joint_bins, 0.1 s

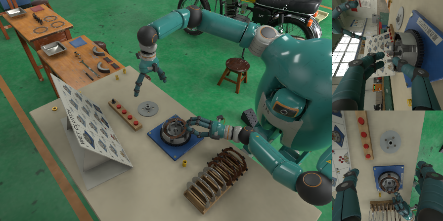R joints 94 77 -68 83 98 -96 -164, 524 -378 202, -1 -1 -100, -98 -19 2, 126, tips 0 -75 146, 12 74 147, -12 74 147. L joints 82 28 -96 110 -30 -55 106, 449 -171 96, 64 -75 -15, -10 11 -99, 17, tips 0 19 146, 12 -15 146, -12 -15 146. Torso joints 460. Base. Camera 863 310 848, -36 -59 -72, -86 51 1

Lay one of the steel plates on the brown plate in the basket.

128 128 128 128 128 128 128 255 128 128 128 128 128 128 128 128 128 135 131 129 138 148 119 122 34 128 126 128 128 128 128 128 128 128 128 128 128 128
